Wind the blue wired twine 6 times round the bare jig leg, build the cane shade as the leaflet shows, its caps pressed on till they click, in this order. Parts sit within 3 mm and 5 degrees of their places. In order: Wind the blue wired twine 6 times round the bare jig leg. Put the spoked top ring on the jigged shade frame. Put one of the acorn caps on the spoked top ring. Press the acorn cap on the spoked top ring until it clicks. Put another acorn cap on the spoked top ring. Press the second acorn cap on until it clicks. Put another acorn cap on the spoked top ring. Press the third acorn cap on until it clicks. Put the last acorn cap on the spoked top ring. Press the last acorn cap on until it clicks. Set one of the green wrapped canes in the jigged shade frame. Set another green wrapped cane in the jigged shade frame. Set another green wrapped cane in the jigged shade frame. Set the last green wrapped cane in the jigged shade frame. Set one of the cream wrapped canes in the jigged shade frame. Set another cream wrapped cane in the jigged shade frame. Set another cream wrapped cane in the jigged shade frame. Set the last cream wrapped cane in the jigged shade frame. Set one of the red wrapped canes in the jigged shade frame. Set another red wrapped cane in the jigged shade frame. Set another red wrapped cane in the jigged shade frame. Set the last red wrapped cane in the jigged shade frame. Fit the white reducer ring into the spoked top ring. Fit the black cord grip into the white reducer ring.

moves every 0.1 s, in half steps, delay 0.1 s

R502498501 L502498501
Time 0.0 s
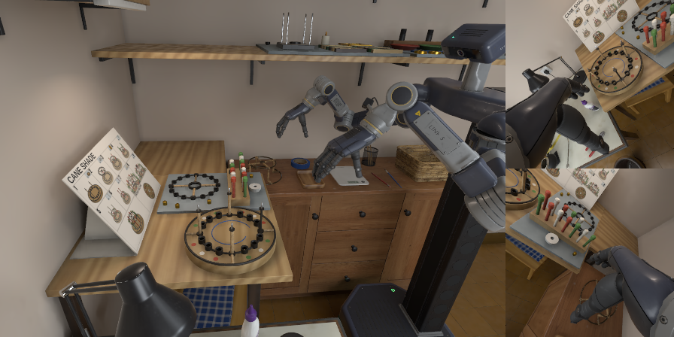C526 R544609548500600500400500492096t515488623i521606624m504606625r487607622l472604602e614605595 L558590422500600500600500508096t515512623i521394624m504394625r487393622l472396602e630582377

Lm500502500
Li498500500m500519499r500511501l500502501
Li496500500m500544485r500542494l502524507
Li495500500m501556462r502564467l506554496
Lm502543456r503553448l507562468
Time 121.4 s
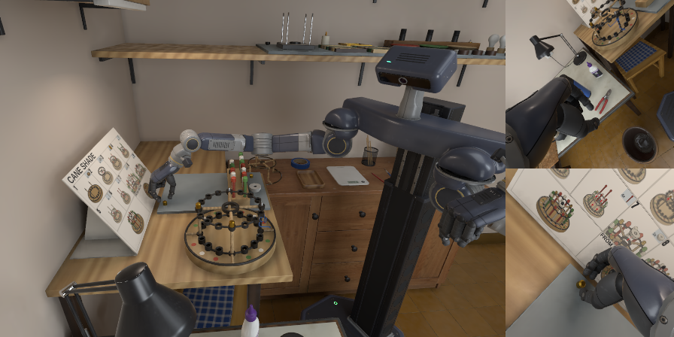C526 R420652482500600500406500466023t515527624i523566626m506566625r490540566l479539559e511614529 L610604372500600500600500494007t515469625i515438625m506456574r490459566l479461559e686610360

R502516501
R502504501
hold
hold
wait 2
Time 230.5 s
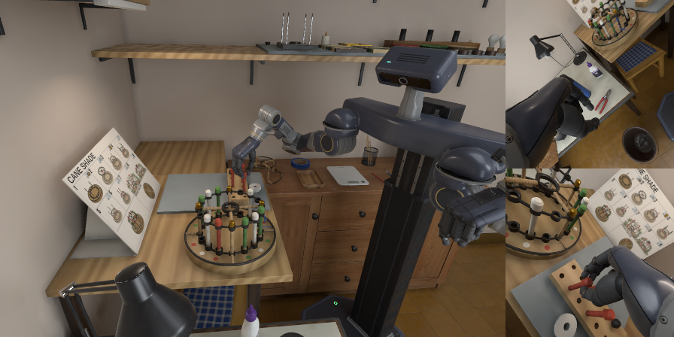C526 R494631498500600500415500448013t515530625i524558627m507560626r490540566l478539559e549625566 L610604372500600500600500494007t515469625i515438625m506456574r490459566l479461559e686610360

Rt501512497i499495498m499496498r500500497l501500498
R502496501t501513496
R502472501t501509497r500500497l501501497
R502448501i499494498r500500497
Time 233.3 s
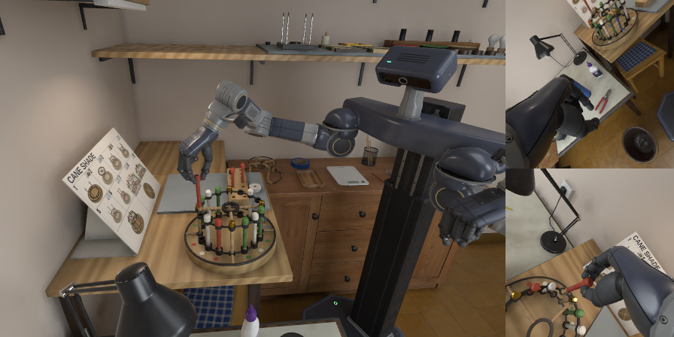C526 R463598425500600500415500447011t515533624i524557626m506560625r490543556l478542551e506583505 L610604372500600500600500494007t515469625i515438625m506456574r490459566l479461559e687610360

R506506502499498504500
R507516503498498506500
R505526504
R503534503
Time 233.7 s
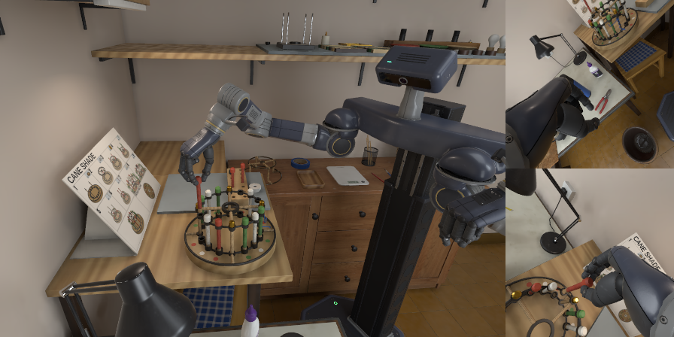C526 R464600425497600499416497446011t515533624i524557626m506560625r490543556l478542551e505586508 L610604372500600500600500494007t515469625i515438625m506456574r490459566l479461559e687610360

R501548503
R501564503
R501570503e499538515
R501564503e500534513
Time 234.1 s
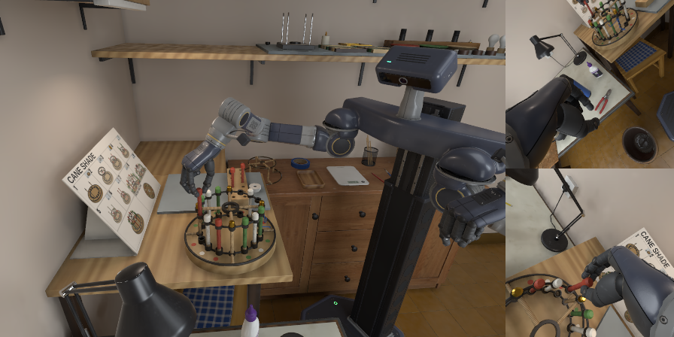C526 R464612425497600499416497446011t515533624i524557626m506560625r490543556l478542551e505594510 L610604372500600500600500494007t515469625i515438625m506456574r490459566l479461559e687610360

R501548503e500526511
R502536501
R501528503t501511497
R501524503
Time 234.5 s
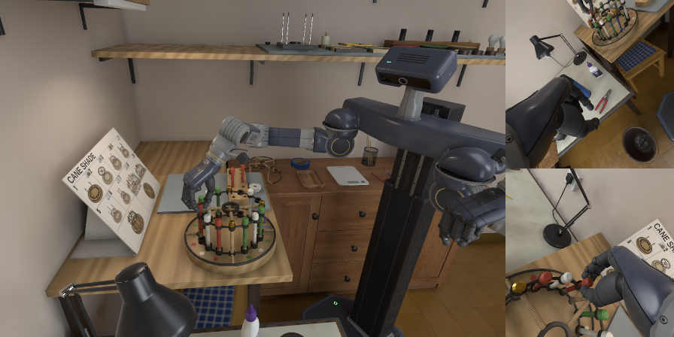C526 R464623425497600499416497446011t515533624i524557626m506560625r490543556l478542551e505599512 L610604372500600500600500494007t515469625i515438625m506456574r490459566l479461559e687610360

R501514503
hold
hold
Rt500506499i500497499m500497499
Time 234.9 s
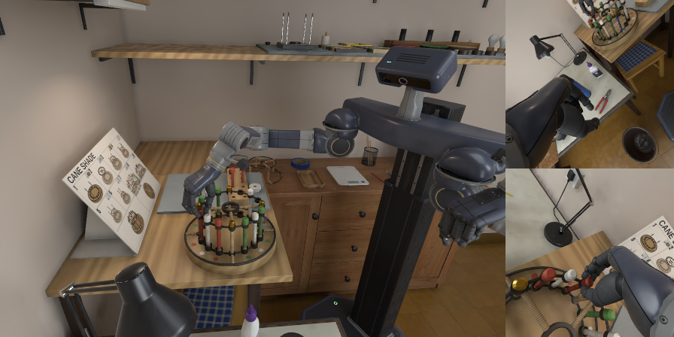C526 R464625425497600499416497446011t515532624i523557625m506560625r490543556l478542551e505600512 L610604372500600500600500494007t515469625i515438625m506456574r490459566l479461559e687610360

Rt501500500i500499500m500499500
R501496503t500499500i500502500m500502500
R501494503t500497500i499503500m500503500
R502480501t500497500i500504500m500504500
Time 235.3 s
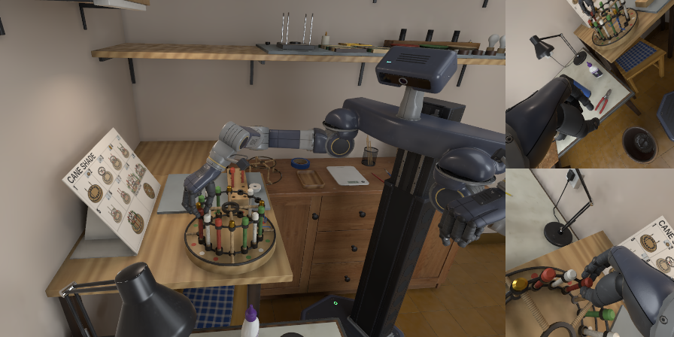C526 R464625425497600499416497446015t515530624i524559626m506561625r490543556l478542551e505600512 L610604372500600500600500494007t515469625i515438625m506456574r490459566l479461559e687610360

R502468505t500494500i500509500m500507500r500499502l500499501
R507470522t500496500r500500504l501497503
R510480542500498500500r500499504l500499504
R514486570r500497504l500499503
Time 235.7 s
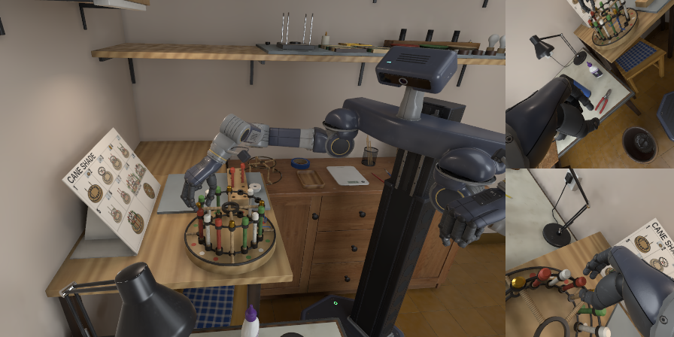C526 R465619429497600499416497446027t515525624i524568626m506568625r490543559l478540553e506598516 L610604372500600500600500494007t515469625i515438625m506456574r490459566l479461559e687610360

R519488591501496498500r500497504l501499506e519506580
R522490600r500499504
R523496603501496498500r500500504
R524500601501494498500r500500502
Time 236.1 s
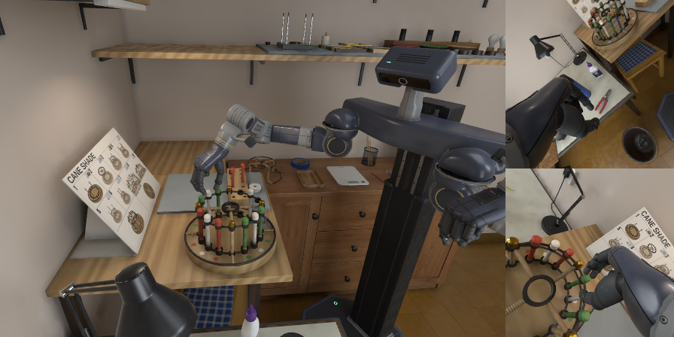C526 R469617450498600499417498444028t515525624i524568626m506568625r490540564l479539559e511601534 L610604372500600500600500494007t515469625i515438625m506456574r490459566l479461559e687610360

R522500600501494498500r500500502
R522502600501496498500e549522574
R522504600501496498500e556522572
R522506600501496498500e558526562
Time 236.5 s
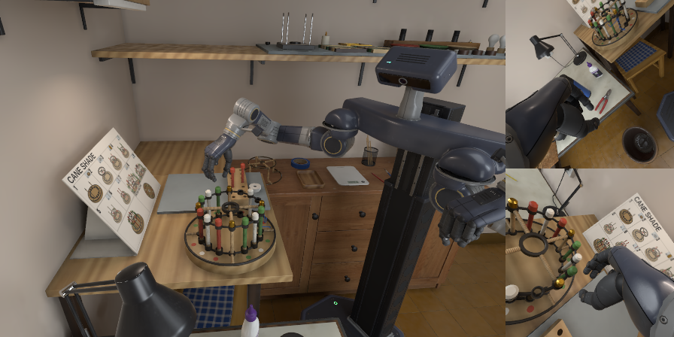C526 R474618472498600499420498441028t515525624i524568626m506568625r490540566l479539559e523607551 L610603372500600500600500494007t515469625i515438625m506456574r490459566l479461559e686610360

R524506601501496498500e562530557
R524506601501494498500e563530549
R521506598501494498500e561524542
R521506587501496498500
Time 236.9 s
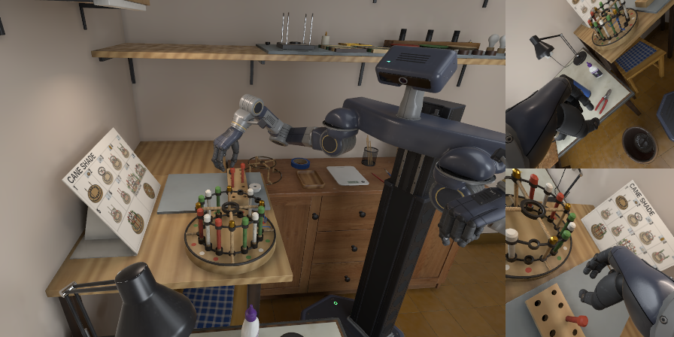C526 R479620494499600499422499438028t515525624i524568626m506568625r490540566l479539559e537614562 L610604372500600500600500494007t515469625i515438625m506456574r490459566l479461559e686610360

R517506573501498498500
R512512547501498498500
R508520524
R503514510
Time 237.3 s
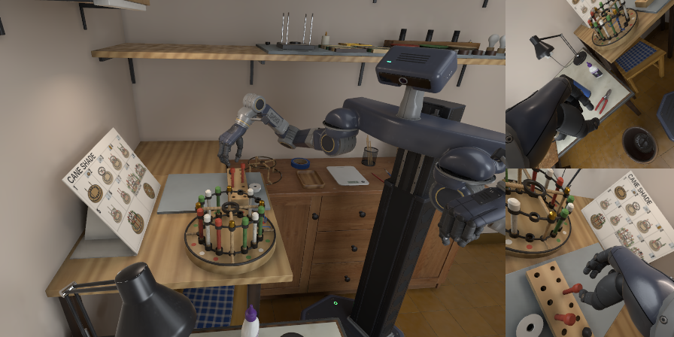C526 R482623506500600499423500436028t515525624i524568626m506568625r490540566l479539559e545618566 L610603372500600500600500494007t515469625i515438625m506456574r490459566l479461559e686610360

hold
hold
hold
hold
R504514501
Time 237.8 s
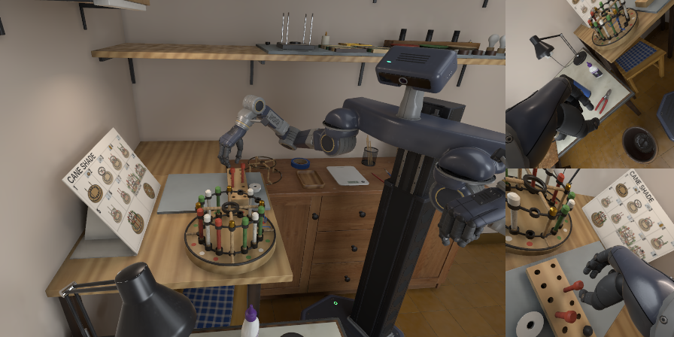C526 R482623506500600500423500436028t515525624i524568626m506568625r490540566l479539559e545619566 L610604372500600500600500494007t515469625i515438625m506456574r490459566l479461559e686610360

R506528500
R504530500
R502526501
R502516501
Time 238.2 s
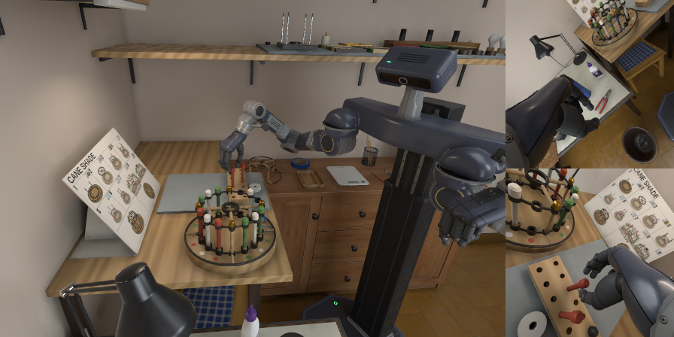C526 R482629506500600500423500436028t515525624i524568626m506568625r490540566l479539559e548624565 L610604372500600500600500494007t515469625i515438625m506456574r490459566l479461559e686610360

hold
hold
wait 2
Re493516489
Re487530478
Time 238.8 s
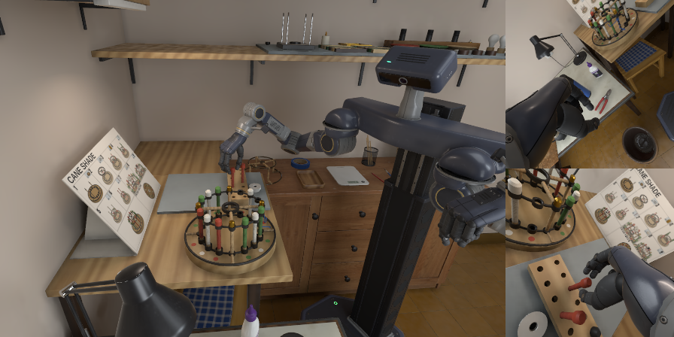C526 R482630506500600500423500437028t515525624i524568626m506568625r490540566l479539559e547625564 L610604372500600500600500494007t515469625i515438625m506456574r490459566l479461559e686610360

R502500501t500505500i500494500m500495500e488526481
Re493514489
R502500501i500494500m500495500
R502502501t500504500i500494500m500495500
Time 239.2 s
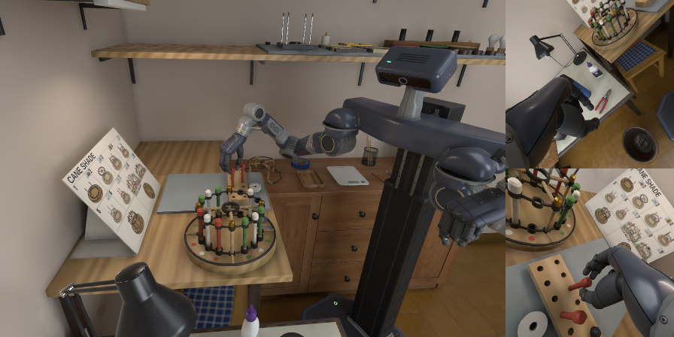C526 R482630506500600500423500437020t515529624i524563626m506564625r490540566l479539559e546629561 L610604372500600500600500494007t515469625i515438625m506456574r490459566l479461559e686610360

Rt500504500i500494500m500495500
Ri500494500m500495500
Rt500499500i500499499m500495500
Rt501504499i499497499m500499499
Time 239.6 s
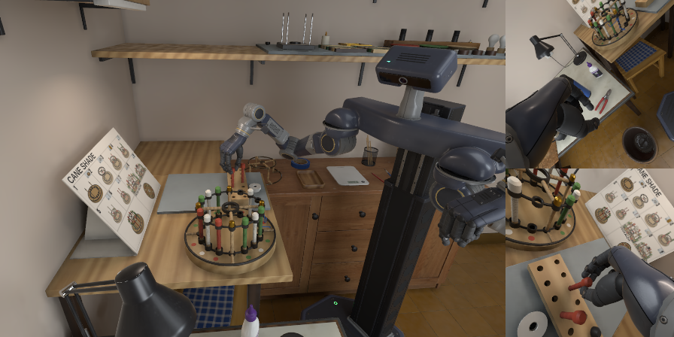C526 R482631506500600500423500437013t514531625i524558626m506559626r490540566l479539559e546629561 L610604372500600500600500494007t515469625i515438625m506456574r490459566l479461559e686610360

Rt501509497i499495498m500498498r500500498l500501499
Rt502514496i499494498m500497498r500500497l500500497
R504486501t501511497l501500497
R504458501r500500497l501500497e489460513
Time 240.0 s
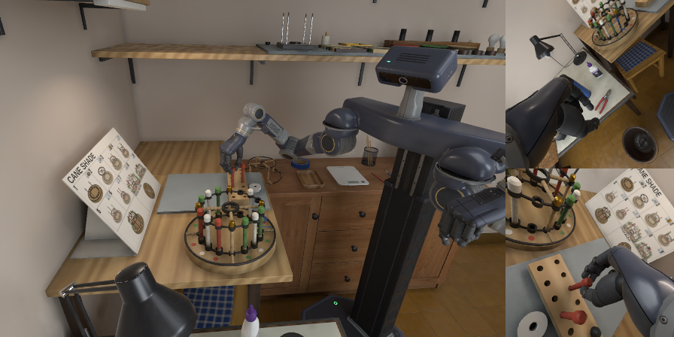C526 R482630506500600500423500436012t515532624i524558626m506559625r490540564l479539558e545629561 L610604372500600500600500494007t515469625i515438625m506456574r490459566l479461559e686610360

R503442499r500500497l501501497e482446514
R505446493e480456507
R512456479r500500497l500500498
R521458455t502510497l500500498
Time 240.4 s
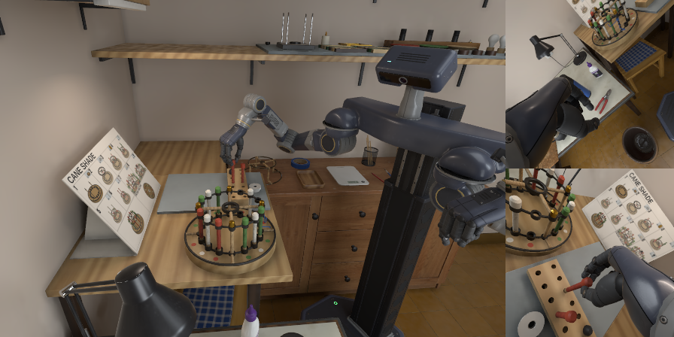C526 R483620505500600500423500437012t514532624i524558626m506559625r490540561l479540554e541619563 L610604372500600500600500494007t515469625i515438625m506456574r490459566l479461559e686610360

R529456434500498500500t502511497m500496498r500501497l500500498
R534452421i499494498l500501498e451448477
R538448416r500501498e450438475
R539448414i498493498m499495498r500501498e447434465
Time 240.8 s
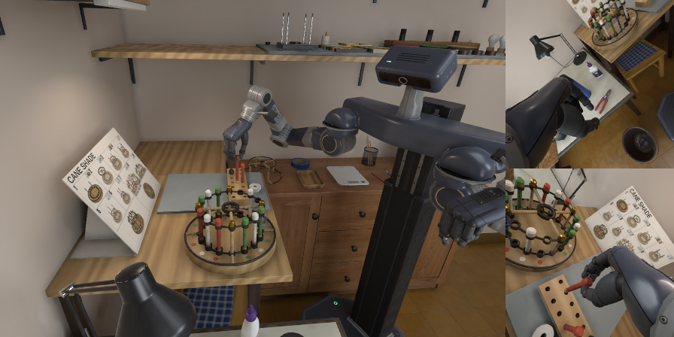C526 R489609489500600500423500436011t514532624i524558626m507559625r490541558l479540552e531608559 L610604372500600500600500494007t515469625i515438625m506456574r490459566l479461559e686610360

R538448416500498500500l500501499e458414469
R538448416t502512497r499501499e466406466
R538452416t502513497r499502499e460424448
R539458414e445458424
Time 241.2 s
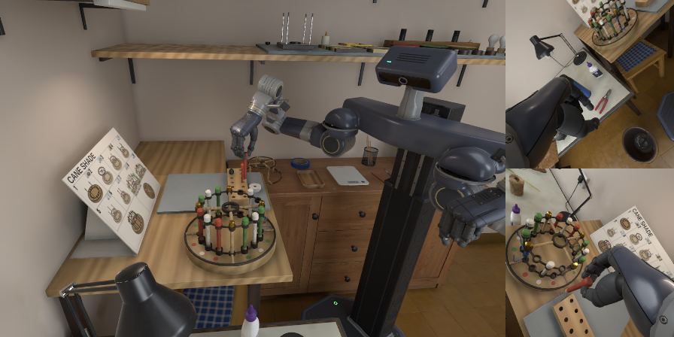C526 R497598470500600501424500435011t514532624i524558626m506559625r490542556l478541551e521589549 L610604372500600500600500494007t515469625i515438625m506456574r490459566l479461559e686610360

R535472417i499492497e439490407
R531492422498498499500e453496414
R527510440e473496441
R519520467
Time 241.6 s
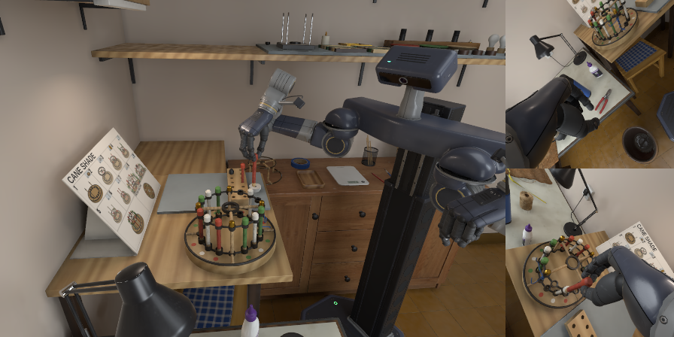C526 R504594452501600500424500435011t514532624i524558626m506559625r490543556l478542551e511587532 L610604372500600500600500494007t515469625i515438625m506456574r490459566l479461559e686610360

R511520487499500502500
R503510497
hold
R501500503
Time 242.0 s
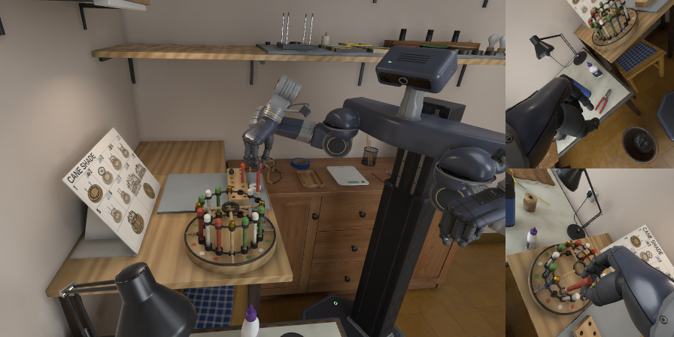C526 R506597448500600500424500435011t514532624i525558626m506559625r490543556l478542551e510588530 L610603372500600500600500494007t515469625i515438625m506456574r490459566l479461559e686610360

hold
R503504503
R505510504498500499500e506498513
R505520504e509498521
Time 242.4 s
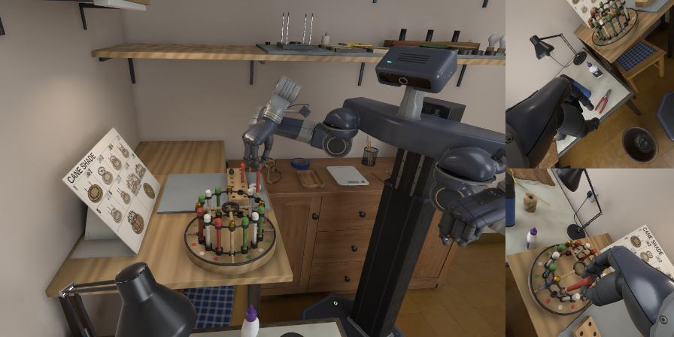C526 R506598448500600500424500435011t514532624i525558626m506559625r490543556l478542551e511588532 L610604372500600500600500494007t515469625i515438625m506456574r490459566l479461559e686610360

R503528503e509500521
R501538503e506514517
R501554503e504530517
R502566501
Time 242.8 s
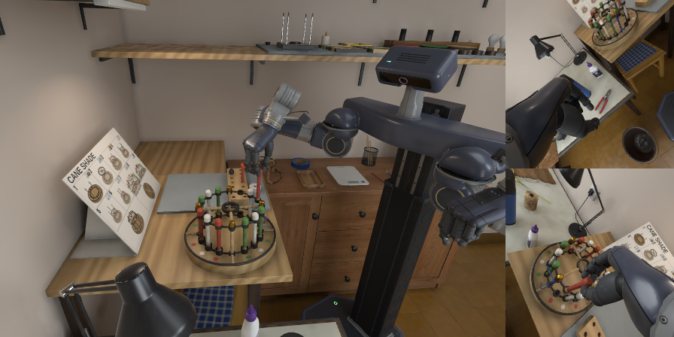C526 R506606449500600499424500435011t514532624i525558626m506559625r490543556l478542551e513591536 L610604372500600500600500494007t515469625i515438625m506456574r490459566l479461559e686610360

R502568501
R501562503
R501546503
R501532503
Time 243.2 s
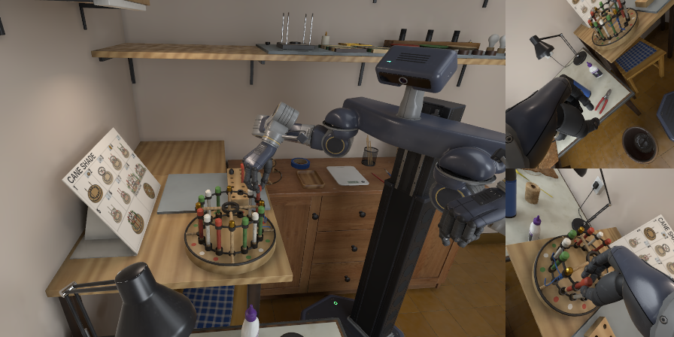C526 R506620449500600499424500435011t514532624i525558626m506559625r490543556l478542551e514600538 L610604372500600500600500494007t515469625i515438625m506456574r490459566l479461559e686610360

R501526503
R502520501
R504510501
hold
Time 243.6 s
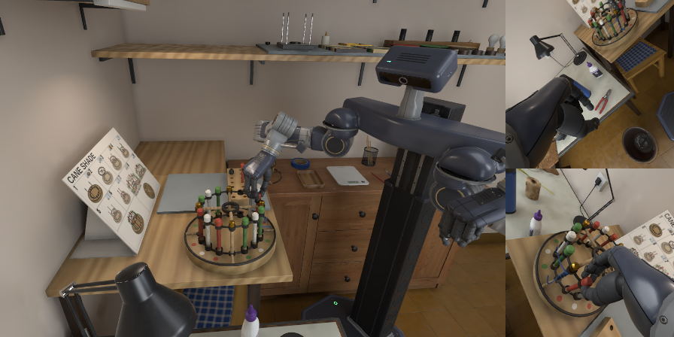C526 R506625449500600499424500435011t514532624i524558626m506559625r490543556l478542551e514603539 L610604372500600500600500494007t515469625i515438625m506456574r490459566l479461559e686610360

hold
R501500503t502510497i498494498m500496498
Rt501504499i499498499m500499499
R501498503t500499500i500501500m500501500
R501496503t500498500i500502500m500502500
R501482503t500497500i500503500m500503500e498484499
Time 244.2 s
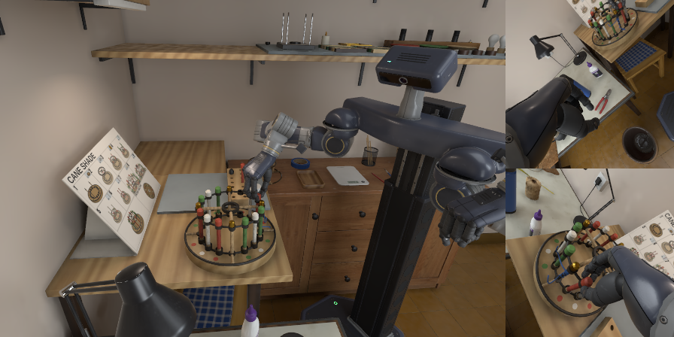C526 R506625449500600499424500435014t514531625i524560626m506560625r490543556l478542551e514603539 L610604372500600500600500494007t515469625i515438625m506456574r490459566l479461559e686610360

R500468504t500496500i500504500m500504500e498474499
R497468520t501493500i500508500m500507500r500499502l501498502
R493478540500502500500t501496500r500498506l500498505
R488486566500504500500r500498504l500499504
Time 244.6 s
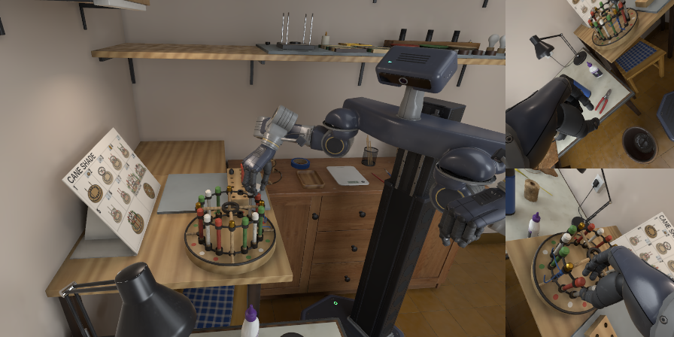C526 R505619453500600499424500435027t515525624i524567626m506567625r490542558l479540553e516600542 L610604372500600500600500494007t515469625i515438625m506456574r490459566l479461559e686610360

R482488587500506500500r500497504l500499503
R480494597500506500500r500498504l501500502e561526570
R480500599500506500500i499500500
R479502597500506500500l501500502
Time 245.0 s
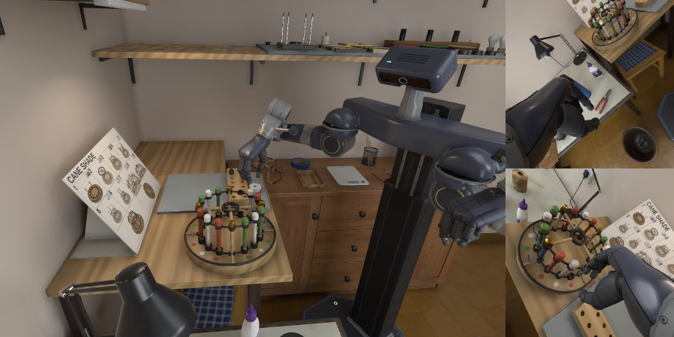C526 R501618473500600499421499439028t515525624i524568626m506568625r490539563l479539556e529607557 L610603372500600500600500494007t515469625i515438625m506456574r490459566l479461559e686610360

R479504597503506499500r500501502l500500502
R480506597502506501500e570532541
R480506597500504500500l500500502e571530538
R480504599500506500500
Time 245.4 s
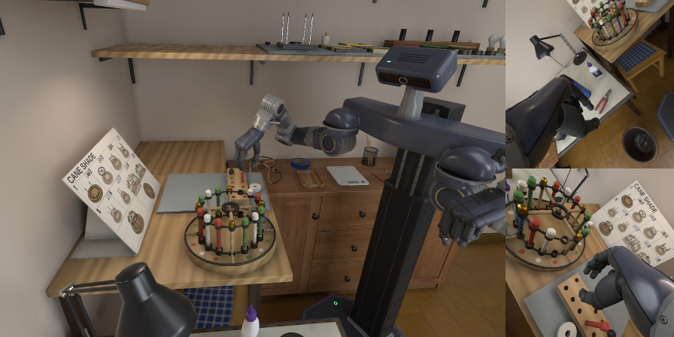C526 R496619495500600499419499442028t515525624i523568626m506568625r490540565l478539559e545615566 L610604372500600500600500494007t515469625i515438625m506456574r490459566l479461559e686610360

R481504595502506501500r500500501
R483504585502506501500
R486504572
R491512546
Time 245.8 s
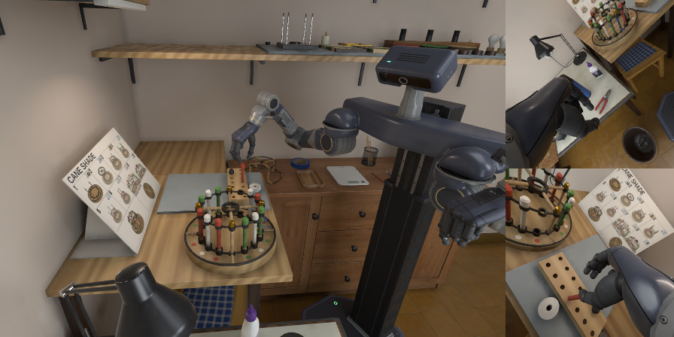C526 R492620514500600499416499445028t515525624i523568626m506568625r490540566l478539559e555620569 L610603372500600500600500494007t515469625i515438625m506456574r490459566l479461559e686610360

R496518522502502501500
R499514508e512504502
hold
R503498499500500500500
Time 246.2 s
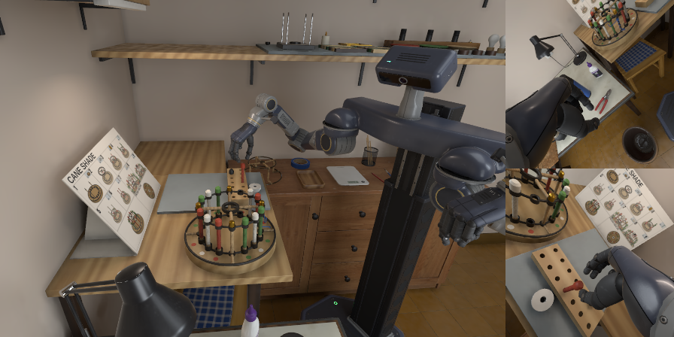C526 R491623517499600500416500446028t515525624i523568626m506568625r490540566l478539560e557622570 L610603372500600500600500494007t515469625i515438625m506456574r490459566l479461559e686610360

hold
R502502501
R504514501
R506526500
R506530500e507536488
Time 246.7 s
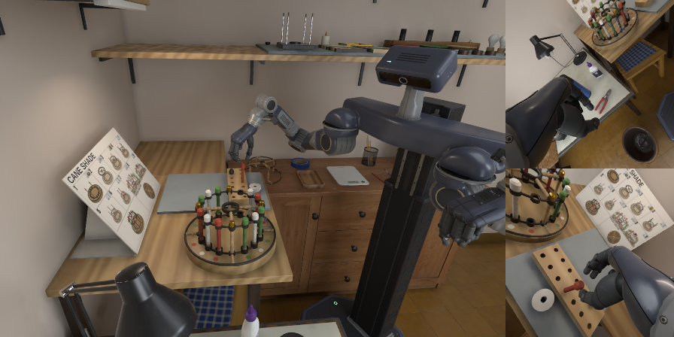C526 R492625517500600500416500446028t515525624i523568626m506568625r490540566l478539560e558625569 L610604372500600500600500494007t515469625i515438625m506456574r490459566l479461559e686610360

R504526501e499542480
R502516501e499524487
Re497508492
hold
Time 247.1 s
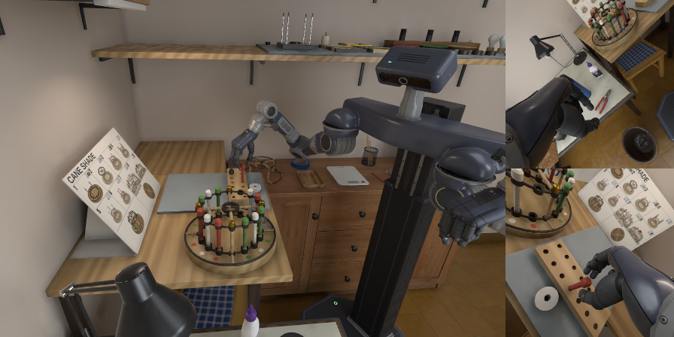C526 R492630517500600500416500446028t515525624i523568626m506568625r490540566l478539560e558631566 L610603372500600500600500494007t515469625i515438625m506456574r490459566l479461559e686610360

hold
R502500501t500505500i500495500m501497501
R502502501i500494500m501496501
Rt500505500i500494500m500495500
